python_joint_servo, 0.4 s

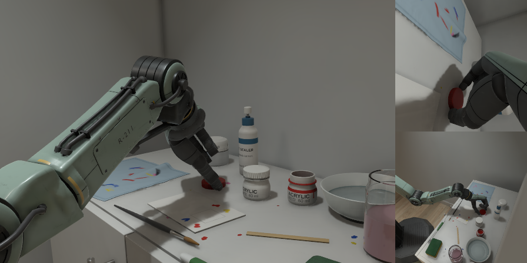R joints 26 35 82 9 -71 -57, 758 -313 18, 19 -50 -84, 94 35 0, 27, tips 19 25 149, 20 88 150, 8 52 90, -14 49 80. Torso joints 497. Camera 9 -393 266, 97 13 -20, 12 -99 -4
arm.servo_j([0.454, 0.610, 1.437, 0.150, -1.231, -0.995])
arm.gripper.move(0.027)
arm.move_thumb(0.019, 0.025, 0.149)
arm.move_index(0.020, 0.088, 0.150)
arm.move_middle(0.008, 0.052, 0.090)
arm.move_ring(-0.014, 0.049, 0.080)
torso.move(0.497)

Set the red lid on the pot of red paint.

arm.servo_j([0.456, 0.626, 1.468, 0.136, -1.275, -0.974])
arm.gripper.move(0.011)
arm.move_thumb(0.019, 0.029, 0.148)
arm.move_index(0.020, 0.083, 0.149)
arm.move_middle(0.008, 0.052, 0.083)
arm.move_ring(-0.014, 0.049, 0.074)
